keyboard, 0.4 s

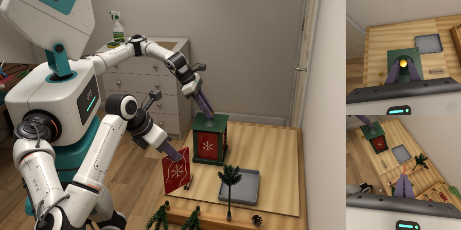R -33 588 772, 45 84 31, 58 -1 -82, 2. L 107 696 1190, 48 87 -13, -26 0 -97, 27. Base. Camera 924, -3 50 86, 100 7 0

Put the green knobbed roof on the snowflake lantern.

R> x2 L> f14 x27
